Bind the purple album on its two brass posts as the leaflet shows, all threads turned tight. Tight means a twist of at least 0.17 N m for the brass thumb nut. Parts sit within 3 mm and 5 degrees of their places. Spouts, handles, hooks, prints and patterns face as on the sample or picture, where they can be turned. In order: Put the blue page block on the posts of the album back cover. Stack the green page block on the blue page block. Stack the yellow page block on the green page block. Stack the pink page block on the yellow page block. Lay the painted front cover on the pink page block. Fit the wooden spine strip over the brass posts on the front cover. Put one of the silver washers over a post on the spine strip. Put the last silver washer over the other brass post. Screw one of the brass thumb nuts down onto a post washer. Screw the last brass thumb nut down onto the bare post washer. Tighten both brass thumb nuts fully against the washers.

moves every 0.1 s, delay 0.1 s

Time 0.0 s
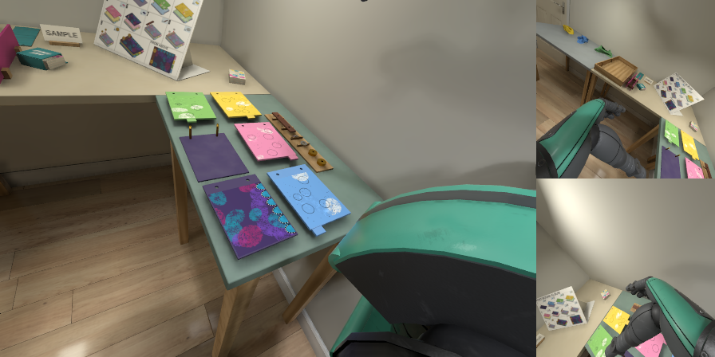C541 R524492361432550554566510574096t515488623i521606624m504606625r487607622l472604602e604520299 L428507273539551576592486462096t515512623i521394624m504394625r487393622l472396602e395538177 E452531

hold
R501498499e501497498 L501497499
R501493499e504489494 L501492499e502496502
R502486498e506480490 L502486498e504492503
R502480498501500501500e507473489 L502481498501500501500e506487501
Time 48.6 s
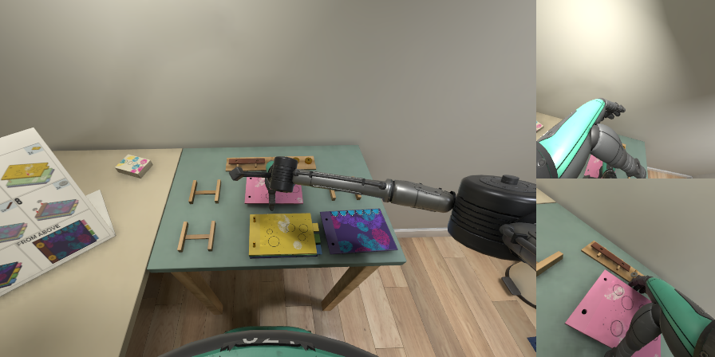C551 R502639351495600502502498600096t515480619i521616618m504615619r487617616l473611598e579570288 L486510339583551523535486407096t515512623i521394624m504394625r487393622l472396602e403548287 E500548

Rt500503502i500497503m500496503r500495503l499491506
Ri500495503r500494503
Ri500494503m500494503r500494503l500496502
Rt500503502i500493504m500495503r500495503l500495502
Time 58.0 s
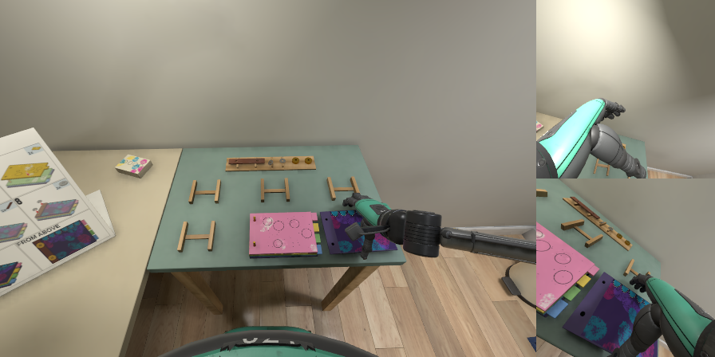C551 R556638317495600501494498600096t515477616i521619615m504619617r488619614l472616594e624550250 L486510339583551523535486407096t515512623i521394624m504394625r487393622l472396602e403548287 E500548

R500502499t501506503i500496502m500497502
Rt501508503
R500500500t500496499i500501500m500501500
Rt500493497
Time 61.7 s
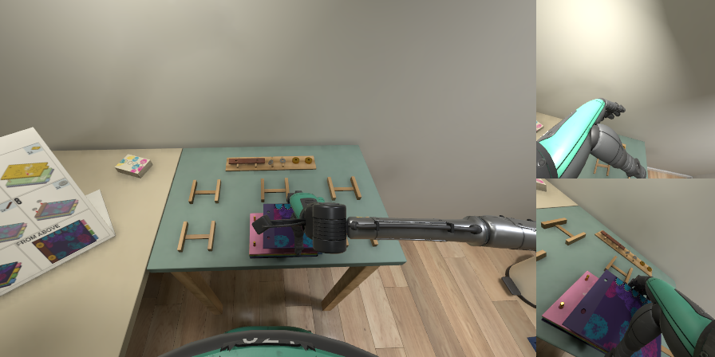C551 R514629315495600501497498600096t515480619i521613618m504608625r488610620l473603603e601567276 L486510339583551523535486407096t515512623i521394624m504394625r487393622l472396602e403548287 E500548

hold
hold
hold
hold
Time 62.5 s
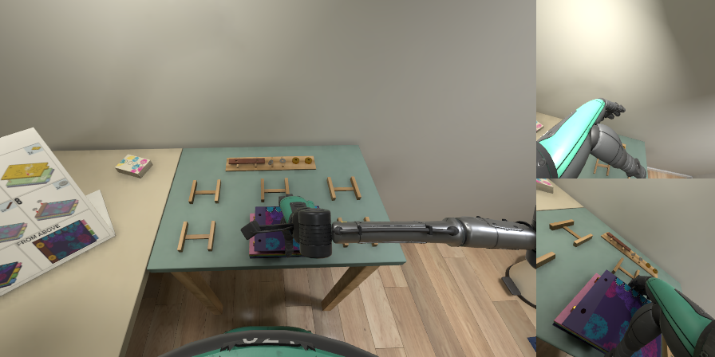C551 R509632315494600503495497600096t515480618i521613618m504608625r488609620l473604602e598569277 L486510339583551523535486407096t515512623i521394624m504394625r487393622l472396602e403548287 E500548

R492501500
R497501500
R500502500
R501503500
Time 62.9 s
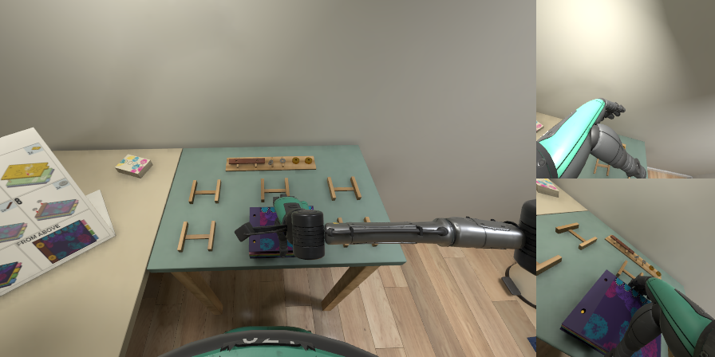C551 R507632315494600503494497600096t515480618i521613618m504608625r488609620l473604602e597570278 L486510339583551523535486407096t515512623i521394624m504394625r487393622l472396602e403548287 E500548

R500503501
R500503501
R500503500
R500503500500500501500
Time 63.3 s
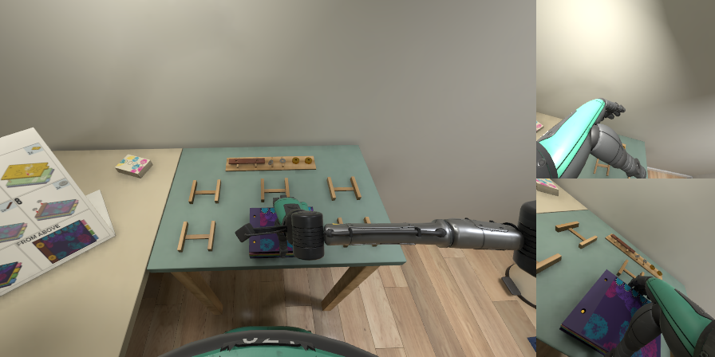C551 R507634315493600503494497600096t515480618i521613618m504608625r488609620l473604602e597570277 L486510339583551523535486407096t515512623i521394624m504394625r487393622l472396602e403548287 E500548

R501505500499500504500
R503507501497500507500
R503507501494500506500
R501505501494500503500
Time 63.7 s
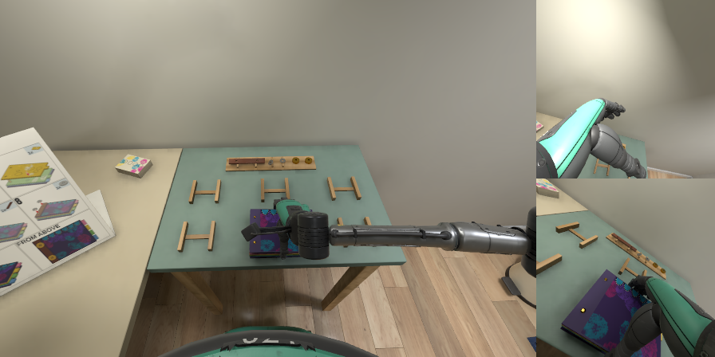C551 R507636316486599498494501600096t516480618i521613618m504607625r489609620l473604602e599570276 L486510339583551523535486407096t515512623i521394624m504394625r487393622l472396602e403548287 E500548

R500504501497500500500r499494502
R500504500501500497500
R500504499504500495500e493502505
R499504499506500494500m500494501r500494502e491503506
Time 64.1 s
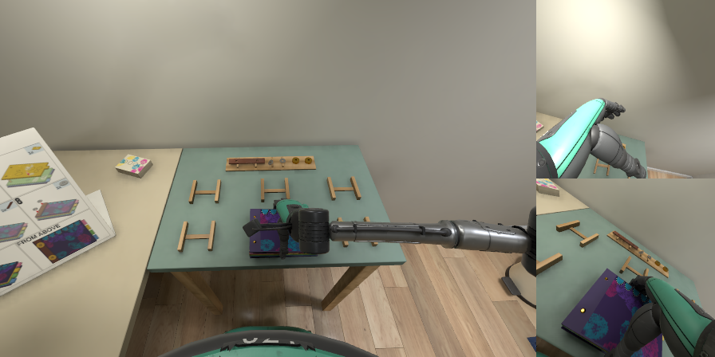C551 R507637316490600500494499600096t516480618i521613618m504607625r488609620l473605602e598570277 L486510339583551524535486407096t515512623i521394624m504394625r487393622l472396602e403548287 E500548

R499503499505500495500r500493502
hold
Rm501494501
hold
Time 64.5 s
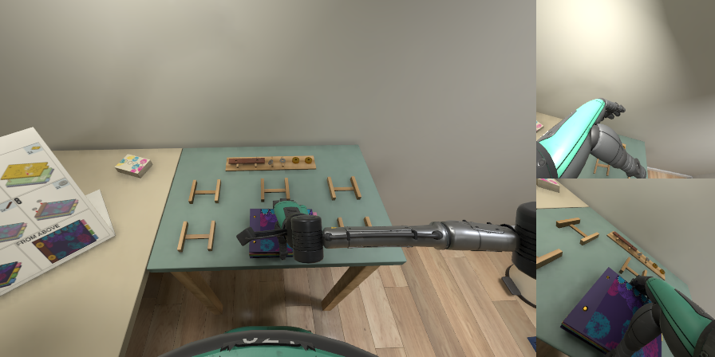C551 R507637315493600503493497600096t515480618i521613618m504607625r487609620l473605602e596571278 L486510339583551523535486407096t515512623i521394624m504394625r487393622l472396602e403548287 E500548

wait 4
R500499500
R500497500
R500495500
R500494500
R501496500
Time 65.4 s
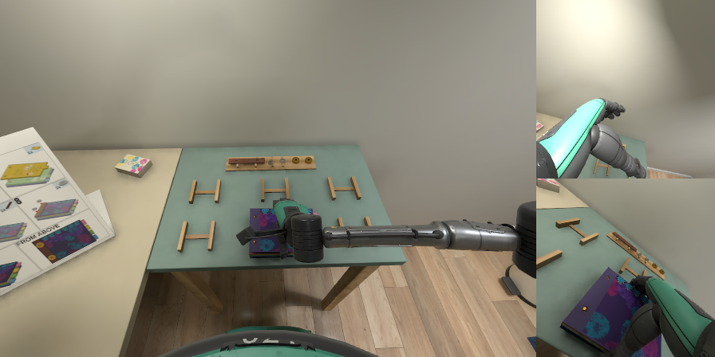C551 R507636315494600503493496600096t515480618i521613618m504607625r487609620l473605602e596570277 L486510339583551523535486407096t515512623i521394624m504394625r487393622l472396602e403548287 E500548

R502498500
R502500501
R501500502
hold
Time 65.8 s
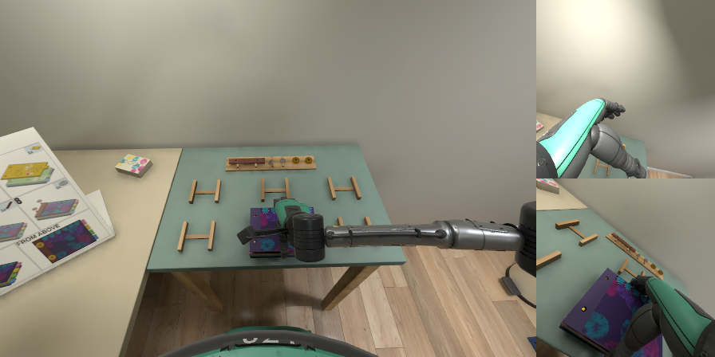C551 R508635316494600503493496600096t516480618i521613618m505606625r488609620l473605602e597570277 L486510339583551523535486407096t515512623i521394624m504394625r487393622l472396602e403548287 E500548

R500500501i500498501m500495501r501494502
R500500499
R500501498
R501501497
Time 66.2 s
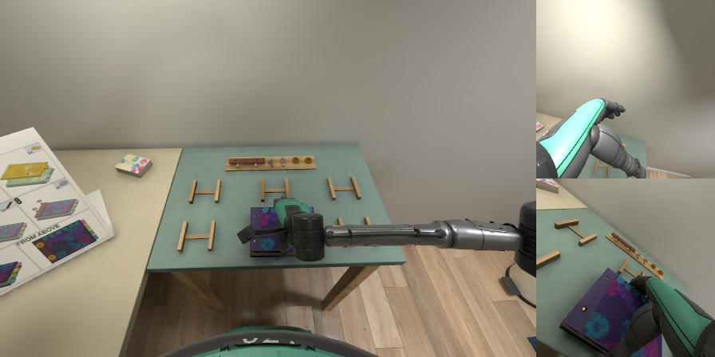C551 R508635316494600504493496600096t516480618i521613619m504607625r488609620l473605602e597570277 L486510339583551523535486407096t515512623i521394624m504394625r487393622l472396602e403548287 E500548

R501501497
hold
hold
R499500500
R498500501
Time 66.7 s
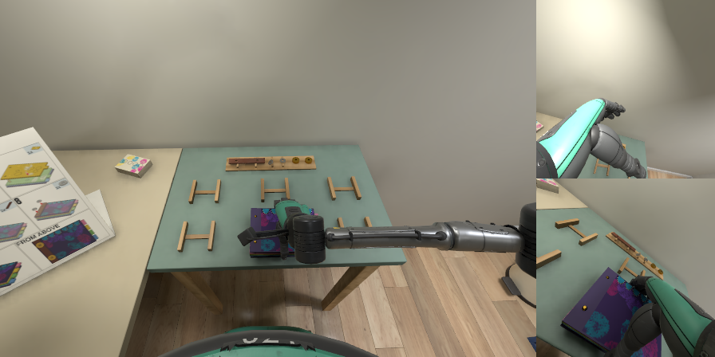C551 R508636315494600503494496600096t516480618i521613619m504607625r488609620l473605602e597570277 L486510339583551523535486407096t515512623i521394624m504394625r487393622l472396602e403548287 E500548

hold
R499500500
hold
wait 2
R500501500498500498500
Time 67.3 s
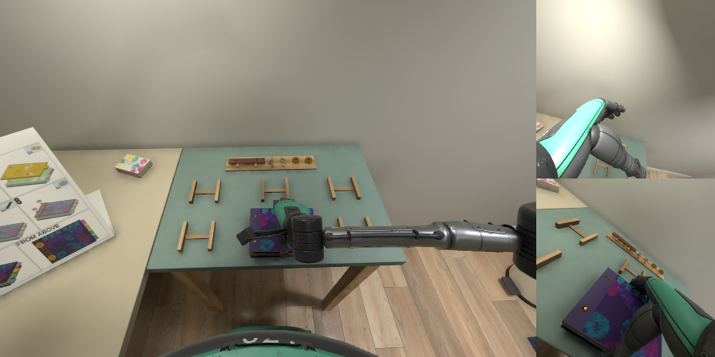C551 R508636315494600503493496600096t516480618i521613619m504607625r488609620l473605602e596571277 L486510339583551523535486407096t515512623i521394624m504394625r487393622l472396602e403548287 E500548

R500502501497499497500
R500504501
R500505500
R500504500500500499500
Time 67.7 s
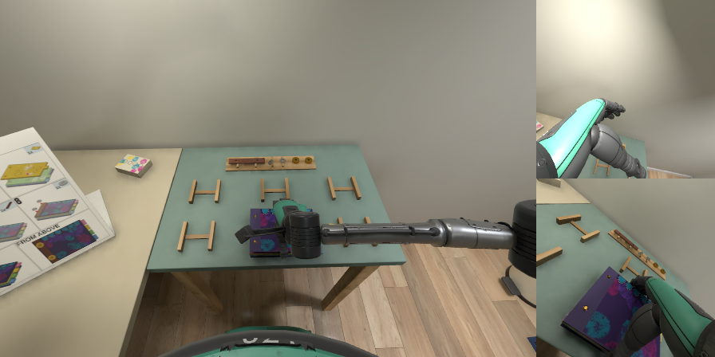C551 R508637316496600501492499600096t515480618i521613619m504607625r488609620l473605602e595571278 L486510339583551523535486407096t515512623i521394624m504394625r487393622l472396602e403548287 E500548

hold
hold
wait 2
R501502499500501500500
hold
